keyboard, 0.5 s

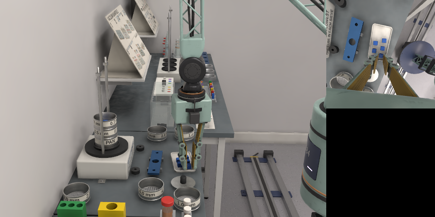R 93 667 1164, 0 100 0, 99 0 15, 21. Camera 703, 0 37 93, 100 0 0

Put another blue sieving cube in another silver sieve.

> r2 x11
